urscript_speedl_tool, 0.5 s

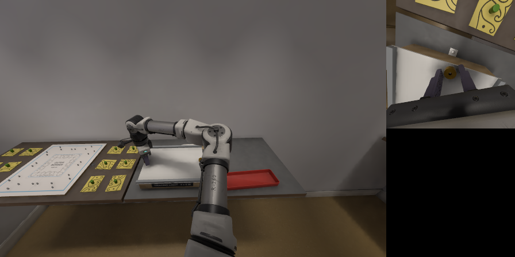R -249 511 481, 0 100 0, -55 0 83, 35. Base. Camera 589, 0 54 84, 100 0 0

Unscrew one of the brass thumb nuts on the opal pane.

speedl(in_tool([0.000, 0.000, 0.000, -0.01, 0.00, 0.70]), a=5)
rq_move(255)
set_base([0.000, 0.000, 0.000])
